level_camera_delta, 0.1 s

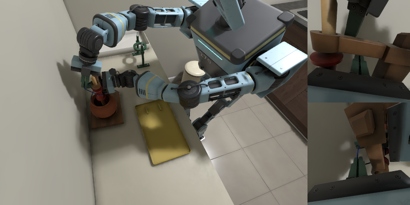R -298 531 467, -34 90 -26, 92 38 10, 3. L -305 573 500, -97 -1 -24, -24 0 97, 3. Base. Camera 765, 2 82 58, 100 -3 0

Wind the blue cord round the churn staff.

R500500500500500500511 L500500500500500500497
